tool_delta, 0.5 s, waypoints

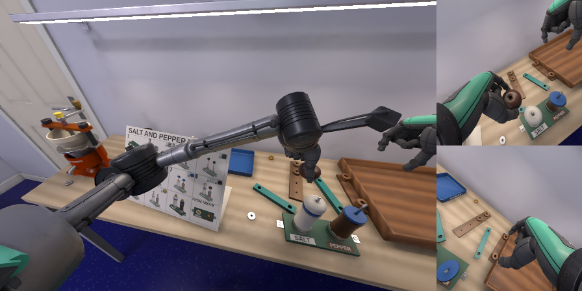R 446 253 279, -7 100 -2, 9 3 100, 39, tips 15 9 125, 15 84 126, 6 44 74, -10 40 66, -21 39 60. L 232 284 266, 31 94 -14, -38 -1 -93, 29, tips 15 -15 124, 15 -74 125, 6 -45 63, -10 -43 56, -22 -42 51. Base. Camera 506, -1 61 80, 100 2 0

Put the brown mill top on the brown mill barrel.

R459518480496491516499t500500500i500500500m500500500l500500500 L579520553501501501484t500483497i502516497m500500500r501501500l501501501 B500499500
